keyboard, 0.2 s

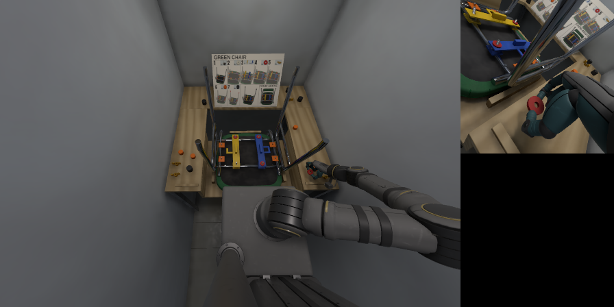R 399 729 280, -14 99 -5, -34 0 94, 12, tips 14 21 91, 15 55 91, 5 37 54. Base. Head 0 62. Camera 913, 0 88 47, 100 0 0

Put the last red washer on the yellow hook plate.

> a11 r6 w27 k1 q8 x12
